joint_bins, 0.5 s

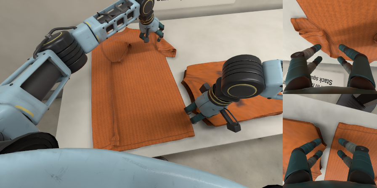R joints 114 53 -117 139 92 -74 -39, 320 -152 865, 3 -1 -100, -54 84 -2, 40, tips 19 -28 131, 19 28 131, -19 28 131, -19 -28 131. L joints 76 13 -68 54 61 -70 -49, 691 71 874, 43 -18 -88, 0 98 -20, 42, tips 18 29 131, 19 -29 131, -19 -29 131, -19 29 131. Torso joints 613. Base. Head 12 60. Camera 118 13 1295, 48 10 -87, 20 -98 0

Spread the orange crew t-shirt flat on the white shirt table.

120 126 123 136 118 131 169 91 128 128 128 128 128 128 128 128 128 128 127 129 126 118 130 116 123 138 146 97 128 128 128 128 128 128 128 128 128 128 128 128 128 128 128 128 128 128
